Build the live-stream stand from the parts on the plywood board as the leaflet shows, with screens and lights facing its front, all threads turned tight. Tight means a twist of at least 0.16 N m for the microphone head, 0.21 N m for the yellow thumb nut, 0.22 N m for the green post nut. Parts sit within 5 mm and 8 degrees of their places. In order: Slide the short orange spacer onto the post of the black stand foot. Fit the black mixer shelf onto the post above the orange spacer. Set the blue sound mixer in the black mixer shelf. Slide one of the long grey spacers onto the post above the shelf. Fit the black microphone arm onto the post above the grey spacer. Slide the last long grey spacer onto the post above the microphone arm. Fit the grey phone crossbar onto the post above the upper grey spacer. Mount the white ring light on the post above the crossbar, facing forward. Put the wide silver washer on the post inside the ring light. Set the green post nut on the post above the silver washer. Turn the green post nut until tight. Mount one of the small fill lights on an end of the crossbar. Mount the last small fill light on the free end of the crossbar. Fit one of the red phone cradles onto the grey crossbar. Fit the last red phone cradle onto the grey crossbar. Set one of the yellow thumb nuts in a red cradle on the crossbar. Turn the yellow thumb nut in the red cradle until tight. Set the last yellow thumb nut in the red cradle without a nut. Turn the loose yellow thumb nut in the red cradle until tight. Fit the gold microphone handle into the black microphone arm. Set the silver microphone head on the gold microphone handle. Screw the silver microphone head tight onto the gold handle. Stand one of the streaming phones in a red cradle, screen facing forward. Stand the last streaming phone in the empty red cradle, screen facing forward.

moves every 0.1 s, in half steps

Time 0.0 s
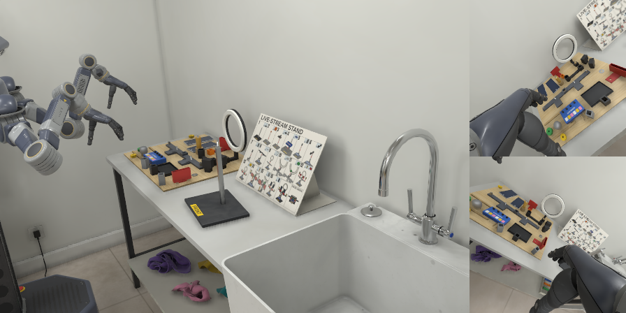C521 R361643696500600500592500540096t515488623i521606624m504606625r487607622l472604602e332629616 L362630781500600500408500460096t515512623i521394624m504394625r487393622l472396602e309646753

R496498501 L496498501
hold
L499496504499500498500
L501492510500500494500e503498510
L502486516500502492500e504500522
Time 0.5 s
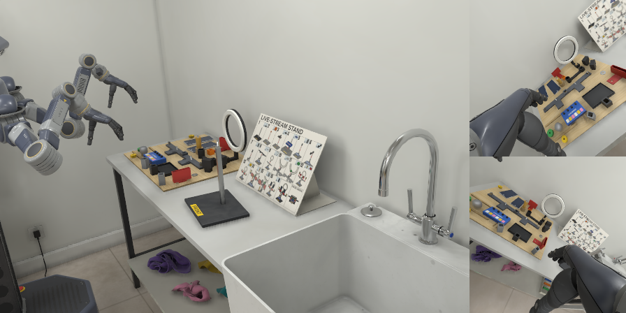C521 R360643696500600500592500540096t515488623i521606624m504606625r487607622l472604602e332629616 L362629782502600500408502460096t515512623i521394624m504394625r488393622l472396602e309646754

L502480522499502490500e507500531
L503474526500502485500e506498538
L504468530502504483500e506498544
L503464534503506482500e506498552
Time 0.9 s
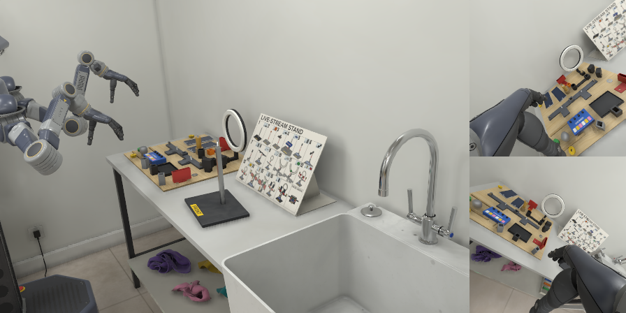C521 R360643696500600500592500540096t515488623i521606624m504606625r487607622l472604602e332629616 L364623788513599501408512463096t515512623i521394624m504394625r488393622l472396602e310646762

L502460537503506481500e504498559
L499456540502506479500e501496564
L495454541504508478500e497498571
L490454540508510477500e491498579
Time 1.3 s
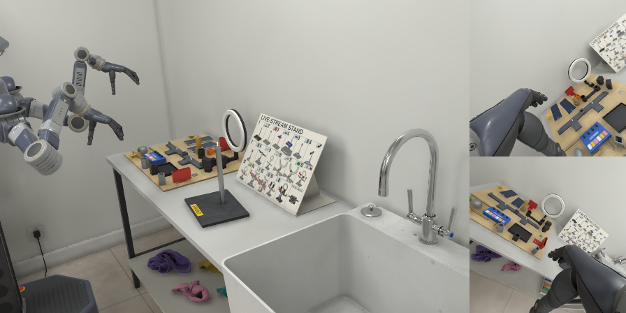C521 R360643696500600500592500540096t515488623i521606624m504606625r487607622l472604602e332629616 L365613796529596504409528469096t515512623i521394624m504394625r488393622l472396602e310645776

L486454541509512479500e486498583
L480458541510512483500e479496589
L474462540512512484500e471494591
L469466540515512487500e463492593
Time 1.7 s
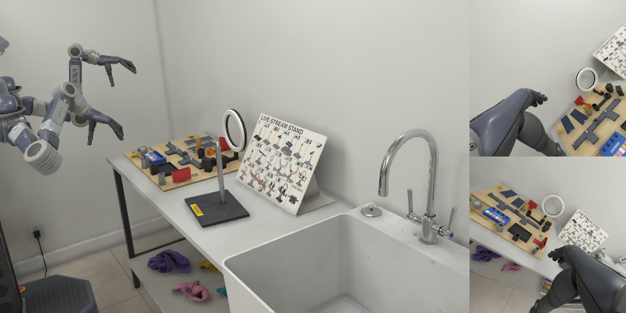C521 R360643696500600500592500540096t515488623i521606624m504606625r487607622l472604602e331629616 L361604805541591509412542481096t515512623i521394624m504394625r487393622l472396602e306644796

L466472541516512489500e455494591
L462478542517512493500e448490589
L457486541516512500500e439488587
L454496538515510502500e428486586
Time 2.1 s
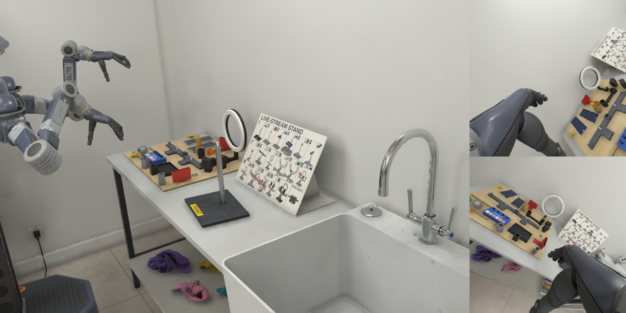C521 R360643696500600500592500540096t515488623i521606624m504606625r487607622l472604602e331629616 L353600814545588518412546494096t515512623i521394624m504394625r487393622l472396602e294641816

L452504536516510504500e420486580
L447514533513510509500e413486574
L444522530510510514500e408484565
L442530529507508517500e403484556
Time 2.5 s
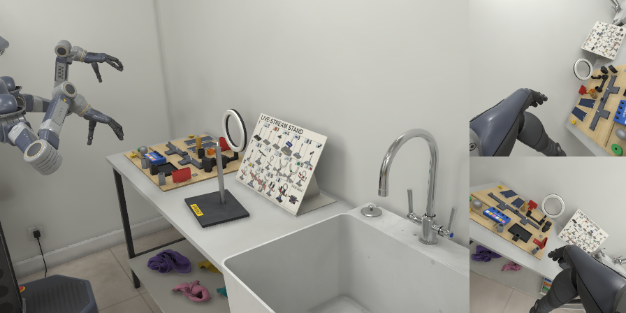C521 R360643696500600500592500540096t515488623i521606624m504606625r487607622l472604602e331629616 L342604822539589523408539505096t515512623i521394624m504394625r487393622l472396602e275638832

L441536527503508518500e399486547
L437540521499508519500e393486540
L434542518495506520500e394484529
L431544515493504521500e398486520
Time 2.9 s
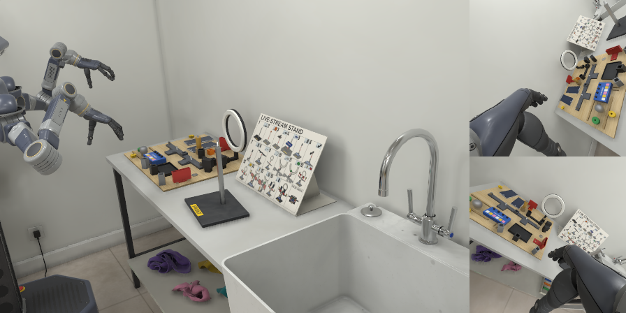C521 R360643696500600500592500540096t515488623i521606624m504606625r487607622l472604602e331629616 L327614827527594521404525509096t515512623i521394624m504394625r487393622l472396602e252634841

L430544511491504519500e397486510
L431544507486502518500e405488501
L435542504484502517500e409486494
L435540499482500517500e416486490
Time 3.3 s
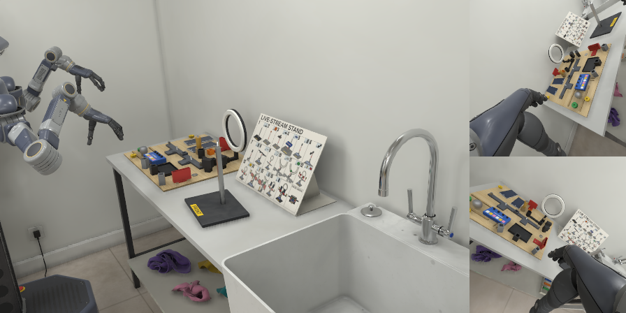C521 R360643696500600500592500540096t515488623i521606624m504606625r487607622l472604602e332629616 L312624828514598511401513509096t515512623i521394624m504394625r487393622l472396602e230632842

L437534497481498515500e419486485
L442530493481498514500e424484481
L448524492480498512500e435490481
L454520490482498509500e445492480
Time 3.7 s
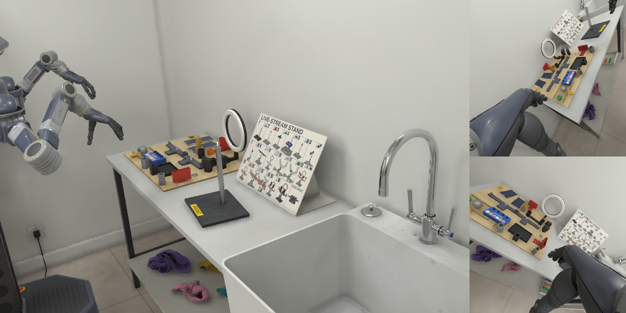C521 R360643696500600500592500540096t515488623i521606624m504606625r487607622l472604602e332629616 L300631826504600496400504506096t515512623i521394624m504394625r488393622l472396602e213629837

L458518491483496507500e450492478
L464514491485496506500e457494481
L471510491487496506500e469490484
L477506492491498505500e473490487
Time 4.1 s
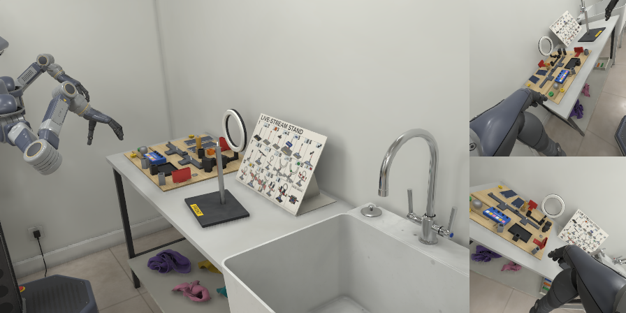C521 R360643696500600500592500540096t515488623i521606624m504606625r487607622l472604602e332629616 L292634824500599486400500503096t515512623i521394624m504394625r487393622l472396602e204627833

R499500498 L484506494492498502500e480494489
L488504495
L493500498498500501500
hold
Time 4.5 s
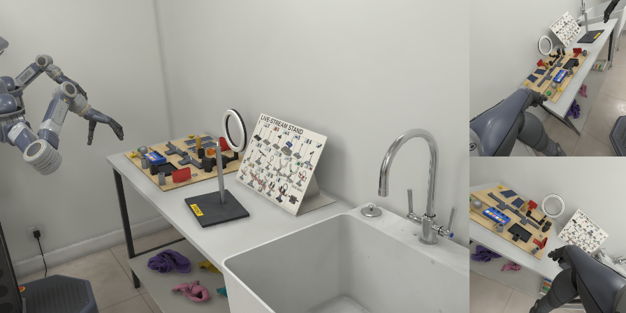C521 R360643696500600500592500540096t515488623i521606624m504606625r487607622l472604602e331629616 L291634823499598483400500503096t515512623i521394624m504394625r487393622l472396602e201627831

hold
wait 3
L497498497
hold
hold
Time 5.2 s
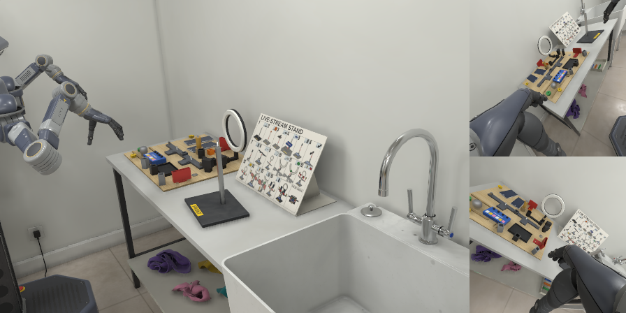C521 R360643696500600500592500540096t515488623i521606624m504606625r487607622l472604602e331629616 L291634823499598483400500503096t515512623i521394624m504394625r487393622l472396602e201627831

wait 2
Ri501500500r500489501l500498501
Ri502500500m501500500r500458494l502476507
Rm502500500r502436467l506446496
Ri502500500m502500500r503448447l507438468
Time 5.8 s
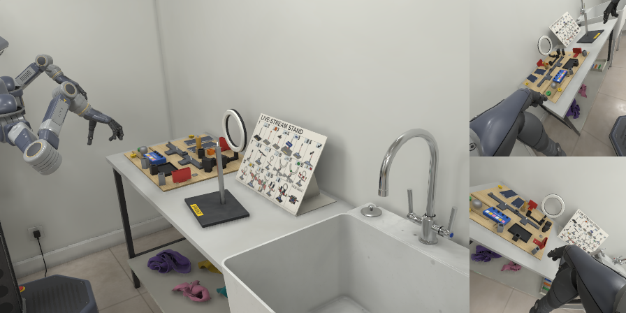C521 R360643696500600500592500540096t515488623i523605624m505606625r488551604l476565606e331629616 L291634823499598483400500503096t515512623i521394624m504394625r488393622l472396602e201627831

Rr502476454l504461454
Rr501496475l502488462
Rr500500493l500501483
hold
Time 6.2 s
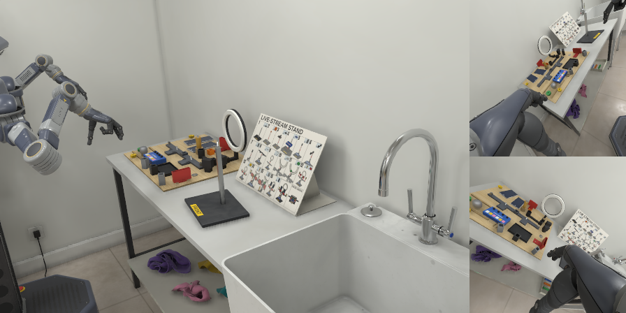C521 R360643696500600500592500540096t515488623i524605624m506606625r490540568l478539561e331629616 L291634823499598483400500503096t515512623i521394624m504394625r487393622l472396602e201627831

Rr500500498 B504500505
Rl501500499 B513499517
B526499533
B537499548
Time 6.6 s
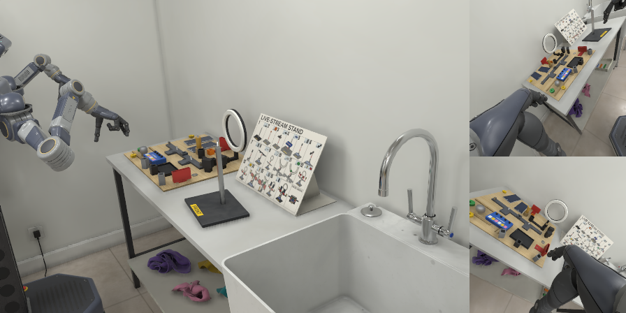C521 R367643707500600500589500547096t515488623i524605624m506606625r490540566l479539560e342629623 L289634828501599483400500495096t515512623i521394624m504394625r488393622l472396602e200627831

B546499559
B550499565
B551499566
B547499562
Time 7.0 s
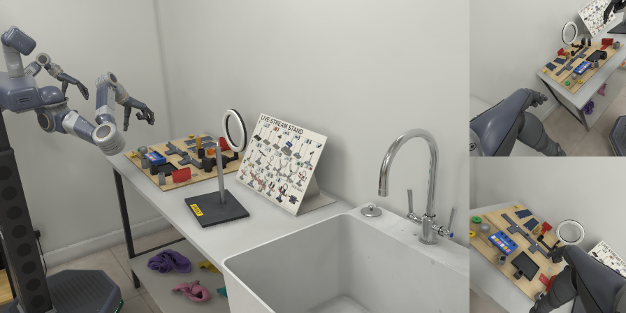C521 R388644741499600500578501563096t515488623i524605624m506606625r490540566l479539560e376629652 L287634845504598483403499476096t515512623i521394624m504394625r487393622l472396602e198627829

B541499553
B532499541
B520500526
hold
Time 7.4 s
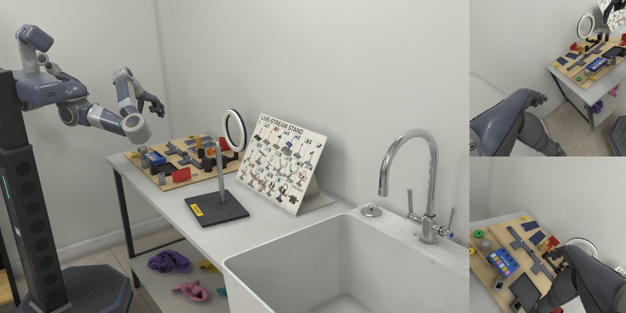C521 R395644762499600499570501571096t515488623i524605624m506606625r490540566l479539560e396629676 L283634854506598483406499466096t515512623i521394624m504394625r487393622l472396602e196627828

hold
hold
hold
hold
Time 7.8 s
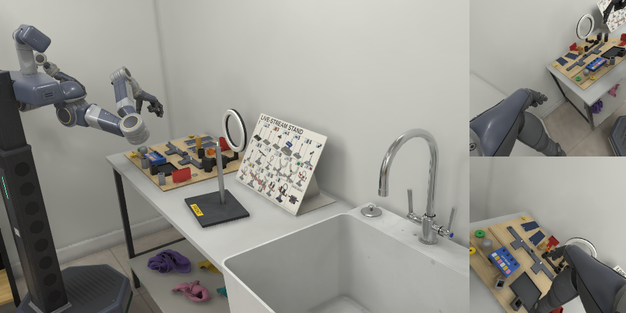C521 R393643760500600500571500571096t515488623i524605624m506606625r490540566l479539560e396629676 L282634852506599484406500466096t515512623i521394624m504394625r488393622l472396602e195627828

hold
hold
hold
hold
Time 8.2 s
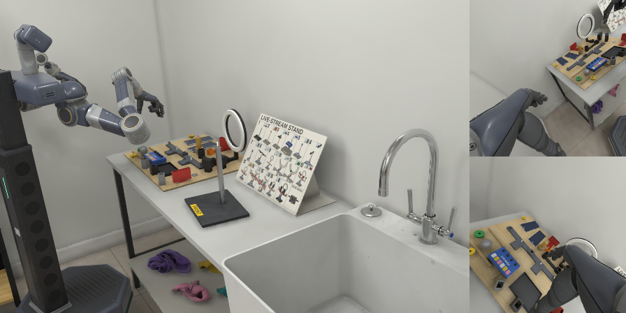C521 R394643761500600500571500571096t515488623i524605624m506606625r490540566l479539560e396629676 L282634853506598484406500466096t515512623i521394624m504394625r487393622l472396602e196627828

hold
R512508507501500502500t500505501i500492501m500495500
R527520515503502503500t500512501i500485501m500488500
R542532524505504505500i500486501m500488500
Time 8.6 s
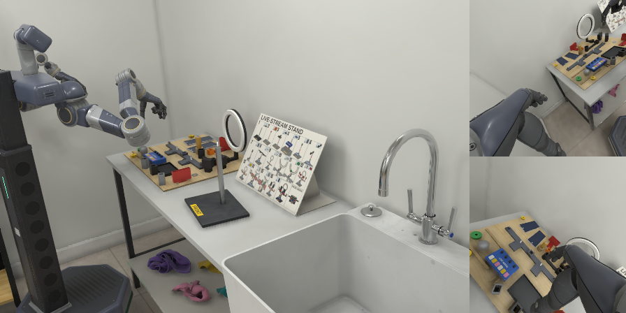C521 R398646763498600501571501570085t515496624i524594626m506598625r490540566l479539560e396631676 L282634853506598484406500466096t515512623i521394624m504394625r488393622l472396602e196627828

R554542529508504506500t500513500i500489500m500488500
R564548536513506509500t500513500i500489500m500488500e489546507
R571554540515508510500t500514500i500489500m500488500e489548511
R573556540516508512500t500513500i500489500m500488500e490548515
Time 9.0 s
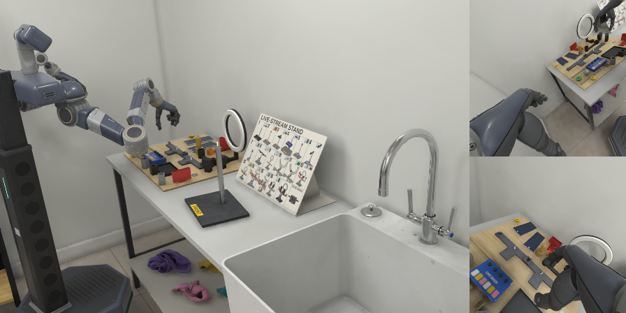C521 R412658772490599510574501567056t515511624i524581626m506584625r490540566l479539560e394641678 L282634853506598484406500466096t515512623i521394624m504394625r488393622l472396602e196627828

R573556540516508514500t500512500i500489500m500488500e491546519
R575556539518508514500t500510500i500495500m500489500e490546524
R574558542520510513500t500502500i500495500m500495500e493540527
R573558540520510511500t500502500m500496500
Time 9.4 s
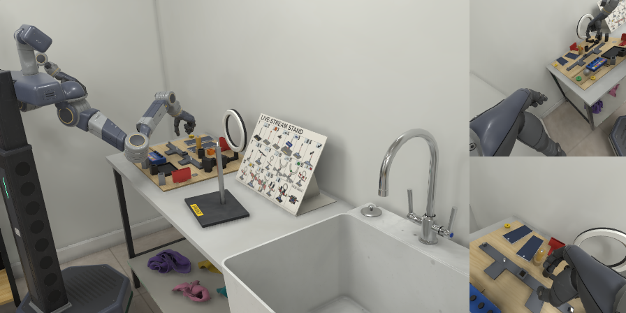C521 R428671782480595524578501562037t515521624i524572626m506573625r490540566l479539560e393650684 L282634853506598484406500466096t515512623i521394624m504394625r487393622l472396602e196627828

R573556540518510512500t500501500i500497500
R573554540517508510500t501512498i499493498m500494498r500501498l500500498
R571554540515508508500t500502500i500498500m500498500r500501500l500500499
R562546535512506505500i500501500m500501500e508504543
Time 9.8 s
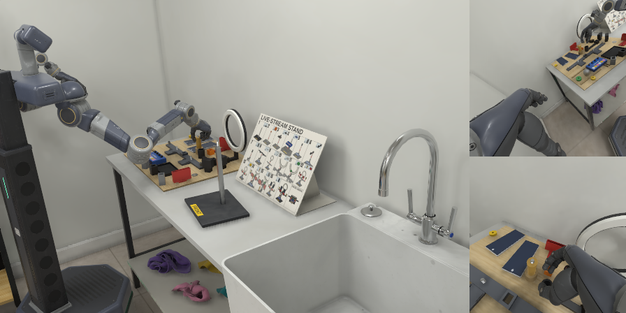C521 R444683792474590535582501558027t516526624i523568625m506569625r490540565l479539559e393655693 L283634853506598484406500466096t515512623i521394624m504394625r487393622l472396602e196627828

R549536528509504504500r500500501l500500501
R543524519
R539518512504502499500i500501500
R535514505502502499500
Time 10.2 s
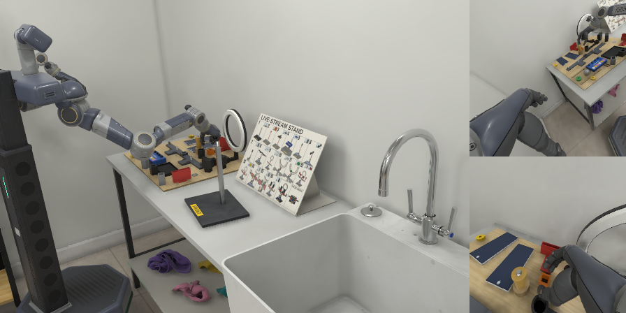C521 R453689796473588538582501557033t515523624i524570625m506571625r490540566l479539560e395655701 L282634853506598484406500466096t515512623i521394624m504394625r488393622l472396602e196627828

R529512498
R518506497
hold
hold
hold
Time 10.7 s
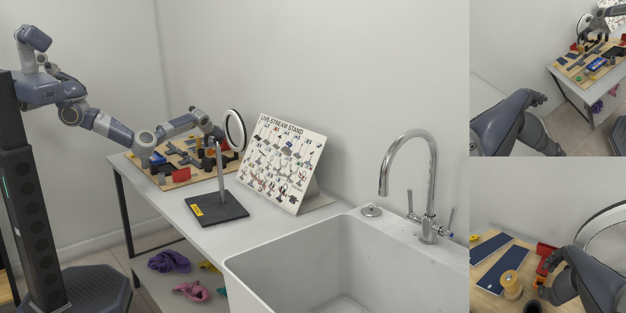C521 R456690796473588539582500557033t515523624i524571625m506571625r490540566l479539560e396654704 L282634853506598484406500466096t515512623i521394624m504394625r488393622l472396602e196627828

hold
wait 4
R496506501
R495516504
R496522507
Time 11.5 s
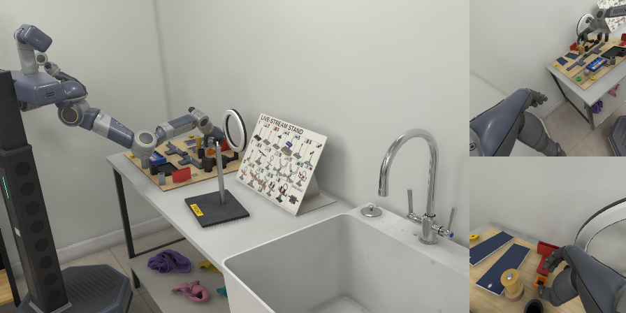C521 R456692796473588538582500557033t515523624i524571625m506571625r490540566l479539560e395655704 L282634853506598484406500466096t515512623i521394624m504394625r488393622l472396602e196627828

R496522507
R495522505
R496520501
R499518498
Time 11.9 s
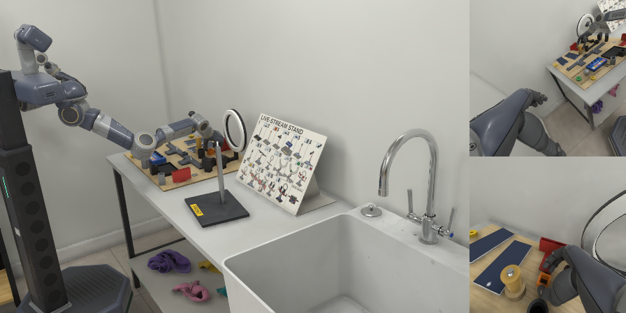C521 R455697798473588538582501557033t515523624i524571625m506571625r490540566l479539560e394657705 L282634853506598484406500466096t515512623i521394624m504394625r487393622l472396602e196627828

R499514498
R498508499
hold
hold
Rt500504500i500496500m500496500
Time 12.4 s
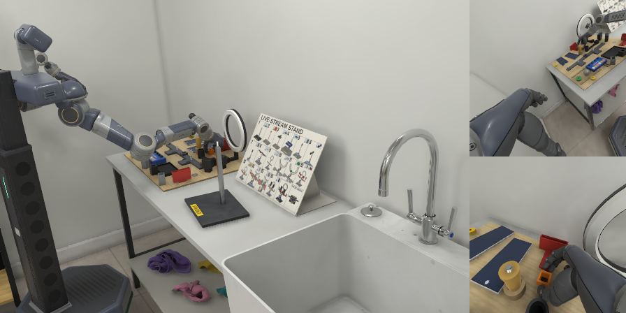C521 R455699798473588539582500557033t515523624i524571625m506571625r490540566l479539560e394657706 L282634853506598484406500466096t515512623i521394624m504394625r487393622l472396602e196627828

Rt500505500i500495500
Rt500505500i500495500m500496500
Rt500504500i500495500m500496500
Rt500499500i500495500m500496500
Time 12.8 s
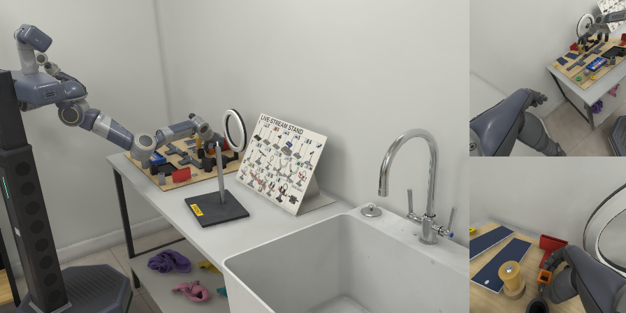C521 R455699798473588539582500557024t515527625i524566626m506567625r490540566l479539560e394657706 L282634853506598484406500466096t515512623i521394624m504394625r487393622l472396602e196627828

Rt500499500i500500499m500498500
Rt500506498i499498499m500499499
Rt501514497i499497499m500498499r500500497l500500497
Rt501517496i499493499m500496498l501500497
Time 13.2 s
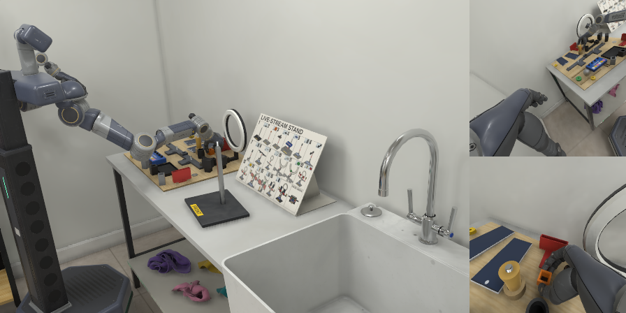C521 R455699798473588538582500557023t515528624i523565625m506566625r490540565l478539559e394657706 L282634853506598484406500466096t515512623i521394624m504394625r487393622l472396602e196627828

Rt501514496i499492498m500494498r500500497
Rm500493498r500500497l501501498
Rm500493497l501500498
Rr500500497l500500498
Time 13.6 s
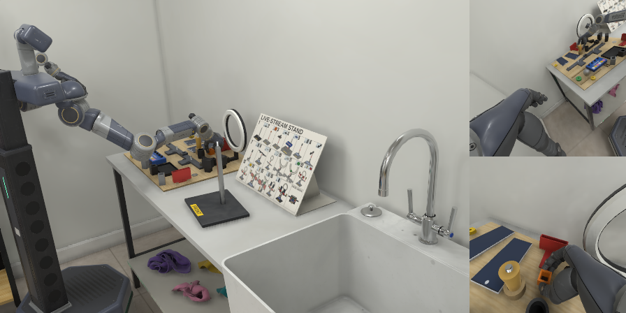C521 R455699798473588539582500557021t515529624i523565625m506566625r490540562l479540556e394657706 L282634853506598484406500466096t515512623i521394624m504394625r487393622l472396602e196627828

Rr500500497l500500498
R499488498
R499474496t502514497r500501497l500501498e508488492
R497462490500504500500e506488484
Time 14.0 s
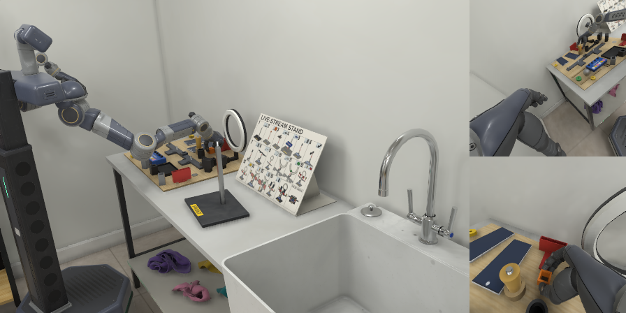C521 R455697797473588539583500556021t515529624i523565625m506565625r490540559l479540553e394656705 L282634853506598484406500466096t515512623i521394624m504394625r487393622l472396602e196627828

R492456479500508500500e501492473
R486452458502512499500r500501499l500501498e493498452
R480454435500516500500
R476458420500522500500
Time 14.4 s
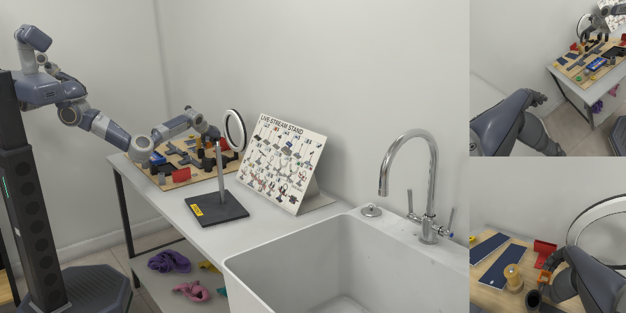C521 R453687789477588541587500549021t515529624i523565625m506565625r490542557l478541551e393656694 L282634853506598484406500466096t515512623i521394624m504394625r487393622l472396602e196627828

R474462412500526500500m499494498r499501499
R472468406500528500500
R472470406500530500500e453518436
R476470405501532502500e455514442
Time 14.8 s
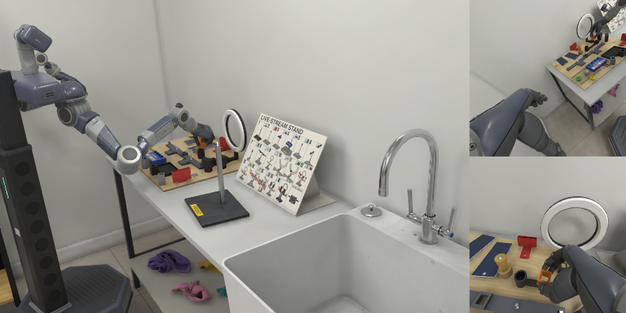C521 R448679769488588545596499528021t515529624i523565625m506565625r490542556l478542551e383661679 L282634853506598484406500466096t515512623i521394624m504394625r487393622l472396602e196627828

R480470406501534502500e456514452
R483470409500534500500e458512460
R486470411498534501500e462508467
R491470413499534502500e467504472
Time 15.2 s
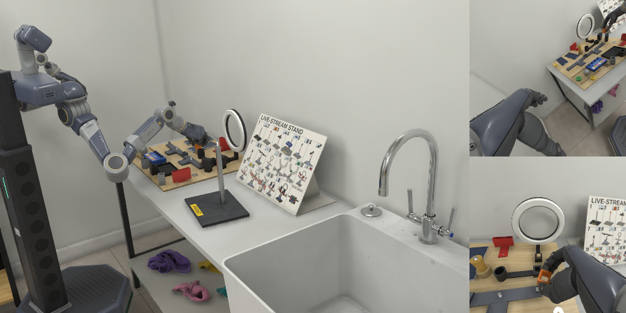C521 R444673749500588547600499502021t515529624i523565625m506565625r490542556l478542551e373664670 L282634853506598484406500466096t515512623i521394624m504394625r487393622l472396602e196627828

R495468414501534502500e473500476
R498468418500536500500e477498477
R500468419498536501500
R502470418498534501500
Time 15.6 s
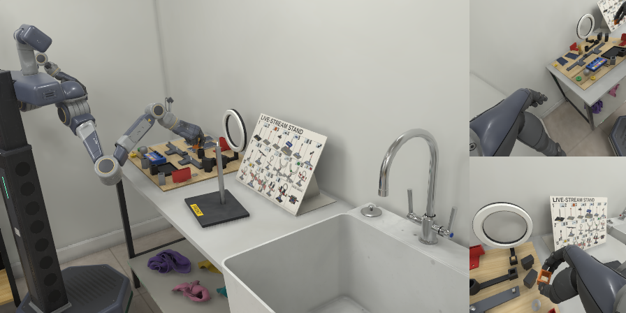C521 R444666731513588546597499475021t515529624i523565625m506565625r490542556l478542551e367664665 L282634853506598484406500466096t515512623i521394624m504394625r488393622l472396602e196627828

R502468418500534500500
R503468420500534500500
R503468420500536500500
R503468420500536500500e502498499
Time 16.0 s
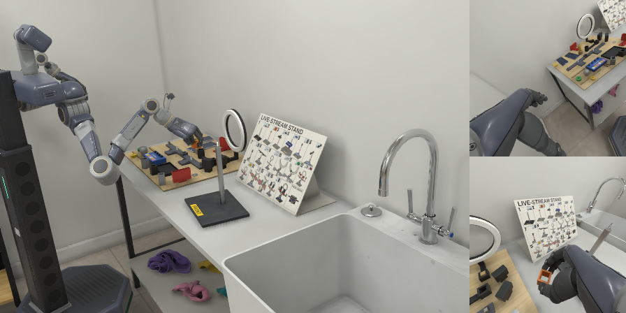C521 R446659713525588541587499450021t515529624i523565625m506565625r490542556l478542551e365662661 L282634853506598484406500466096t515512623i521394624m504394625r487393622l472396602e196627828

R504466418498534501500
R506466417498534501500
R508464415500536500500
R511464414500536500500
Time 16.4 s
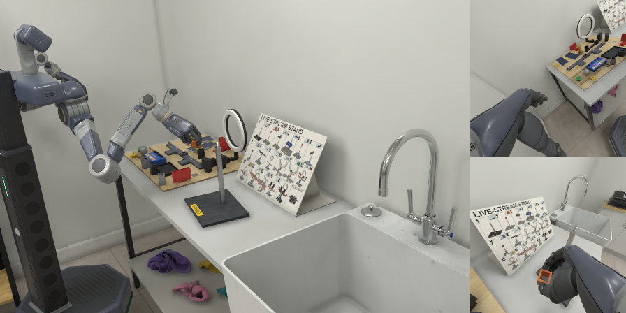C521 R448651694535588533570499429021t515529624i523565625m506565625r490542556l478542551e366660660 L283634853506598484406500466096t515512623i521394624m504394625r487393622l472396602e196627828

R517462412500534500500t500514496r500501500e511466480
R524460414500532500500e516460481
R531460417499532498500e519458486
R538460421498530499500e524456489
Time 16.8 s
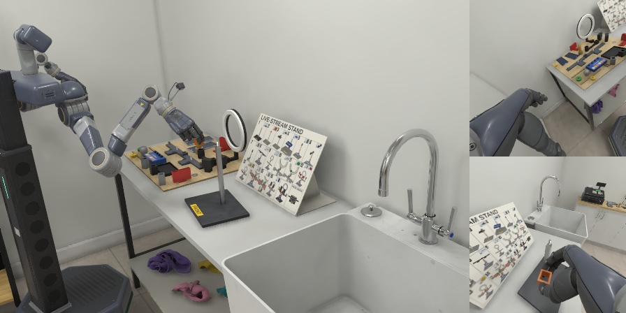C521 R454643675542588523550499413021t514529624i523565625m506565625r490543556l478542551e370651656 L283634853506598484406500466096t515512623i521394624m504394625r487393622l472396602e196627828

R543460424498526501500e527452493
R541462431500522500500e526456497
R537466440499518498500e522460498
R529474455499512498500
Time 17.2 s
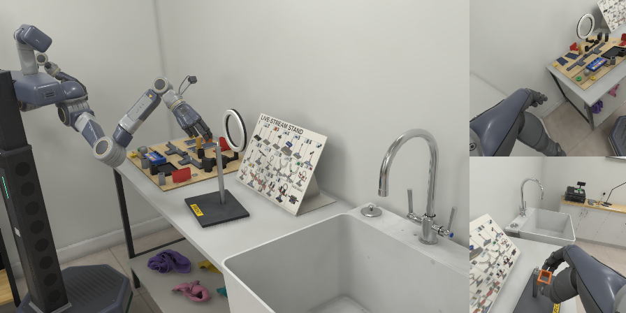C521 R463635660545588515534499406021t514529624i523565625m506565625r490543556l478542551e375641655 L283634853506598484406500466096t515512623i521394624m504394625r487393622l472396602e196627828

R519482470499508498500
R508490483
hold
hold
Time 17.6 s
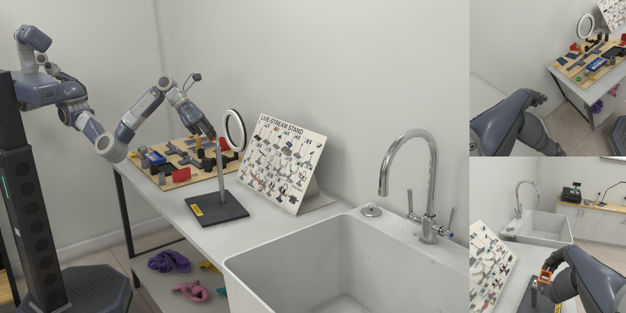C521 R466633655546588514531498405021t514529624i523565625m506565625r490543556l478542551e377639655 L283634853506598484406500466096t515512623i521394624m504394625r487393622l472396602e196627828

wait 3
R496498499
hold
hold
Rt502514496
hold
